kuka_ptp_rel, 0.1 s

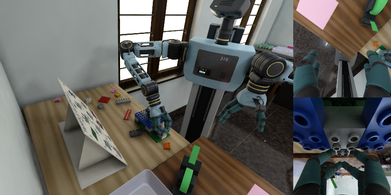R joints 80 70 -106 126 -101 34 80, 416 -128 59, 26 57 -78, -91 42 0, 25, tips 19 -19 131, 19 22 131, -19 5 127, -19 -5 127. L joints 101 45 -83 108 -78 102 -14, 431 150 252, -1 0 -100, 19 -98 0, 112, tips 19 66 131, 19 -66 131, -19 -66 131, -19 66 131. Torso joints 615. Base. Camera 1022 13 624, -78 -33 -53, -43 90 8

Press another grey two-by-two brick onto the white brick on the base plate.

R: PTP_REL {A1 -0.06, A2 0.03, A3 -0.02, A4 -0.05, A5 0.03, A6 -0.06, A7 -0.12}
R: GRIP(9.9)
R: SET_index({index_x 1.0, index_y -0.1, index_z 0.0})
